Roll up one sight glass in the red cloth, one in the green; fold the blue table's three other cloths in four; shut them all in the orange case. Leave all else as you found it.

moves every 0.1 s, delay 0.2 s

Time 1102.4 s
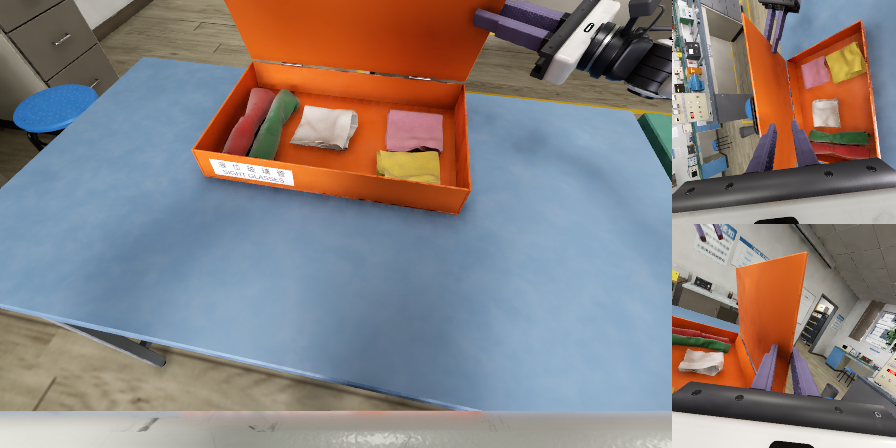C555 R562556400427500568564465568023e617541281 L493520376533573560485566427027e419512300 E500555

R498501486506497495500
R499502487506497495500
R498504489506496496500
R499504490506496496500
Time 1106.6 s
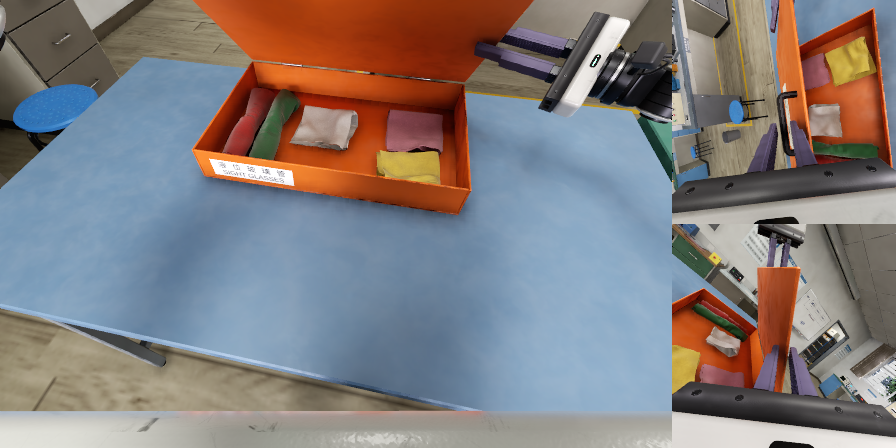C555 R560560387418500558545439565019e621544275 L501540389531580551484558420024e434517304 E500555

hold
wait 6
L500500500500500500493
hold
L500500500500500500495
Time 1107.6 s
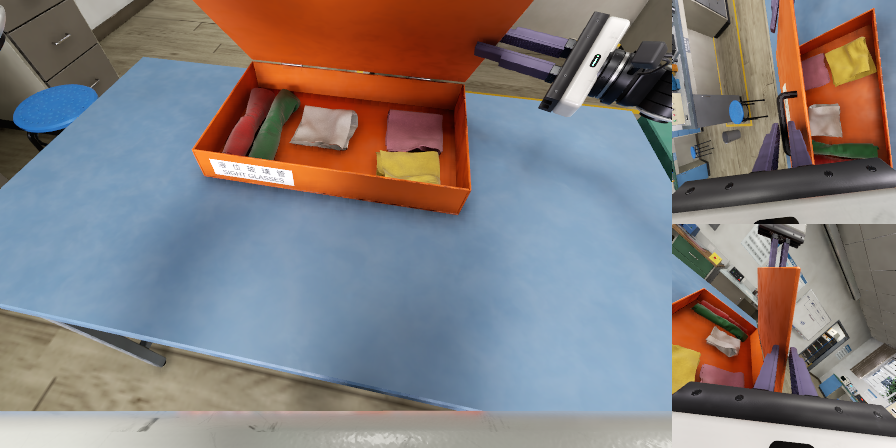C555 R560560387419500558546439564019e621544275 L501540389531580551484558420011e434517304 E500555

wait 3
R501499501500500500503
R501499501500500500506
R501499501500501501500
R500501500500501501503
hold
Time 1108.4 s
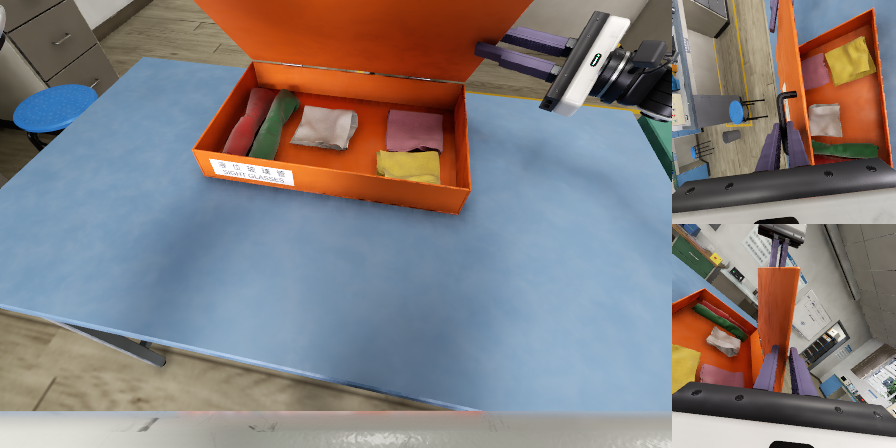C555 R560560387419500558546439564025e621543275 L501540389531580551484558420012e434517304 E500555

R500501500500500500503
R501500500
R500500500500500500503
R500500500
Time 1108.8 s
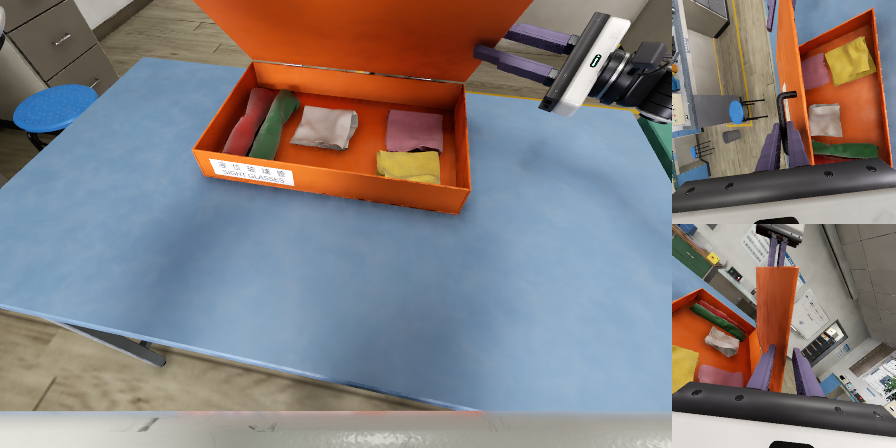C555 R560560387419500559546439564031e621544275 L501540389531580551484558420012e434517304 E500555

R501500500500500500503
hold
R501500500500500500503
hold
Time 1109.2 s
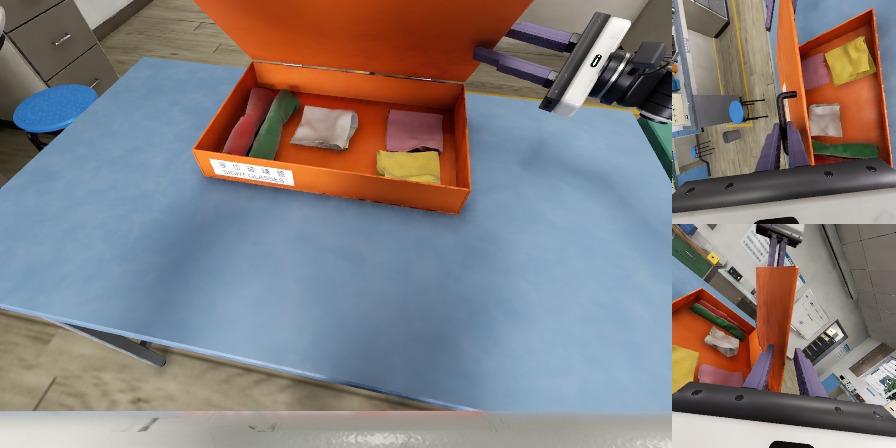C555 R561560387419500559547439564037e621544275 L501540389531580551484558420012e434517304 E500555

R502500500
R506500496500501500500
R511500492
R516500488
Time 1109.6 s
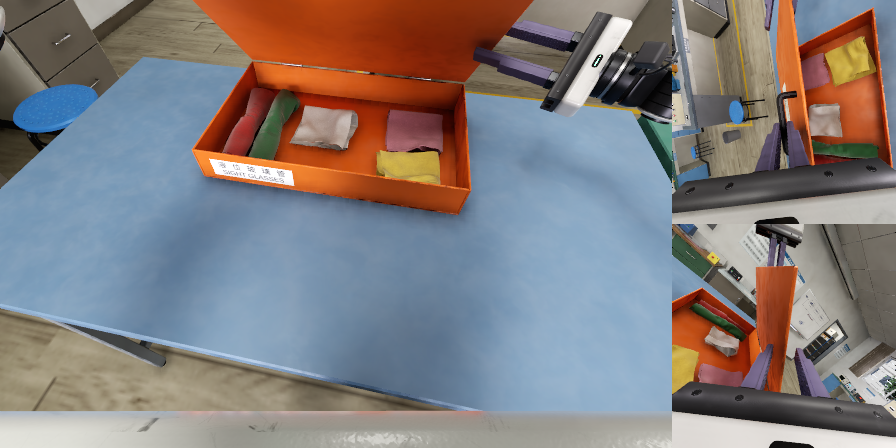C555 R561560387419500559546439564040e621544275 L501540389531580551484558420012e434517304 E500555

R519500486e510494486
R521501485
R521500483
R523501480
